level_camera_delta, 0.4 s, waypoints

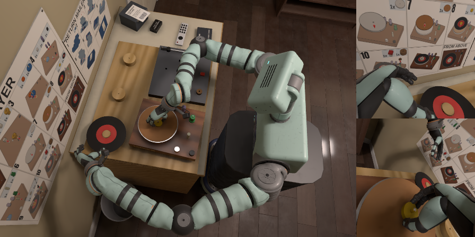R -44 988 398, 0 100 0, -93 0 -36, 30, tips 12 18 104, 20 61 105, 5 61 105. L -293 939 262, 10 71 70, 99 -3 -10, 70, tips 13 2 105, 18 -81 105, 4 -81 105. Base. Camera 1095, 4 92 39, 100 -4 0

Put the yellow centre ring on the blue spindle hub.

R500500500499500499522t500486500i500513500m500513500 L500500501500499501500t500499500i500500500m499501501 B500500500
